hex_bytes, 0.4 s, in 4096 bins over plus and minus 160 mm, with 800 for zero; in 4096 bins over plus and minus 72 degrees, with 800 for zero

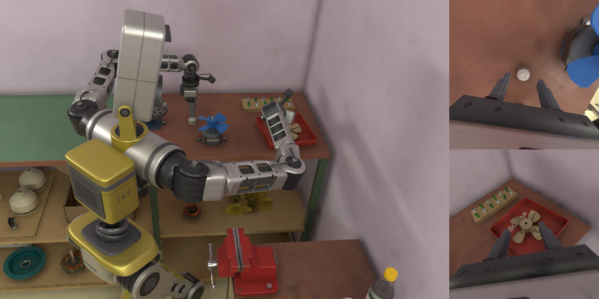R 270 883 1373, 35 57 74, 91 0 -42, 58. L -90 941 1491, 5 100 -1, -3 -1 -100, 55. Base. Camera 1006, 3 61 79, 100 -5 0

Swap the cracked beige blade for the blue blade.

8008008008008008007927F27F883E8187C17CF802800800800
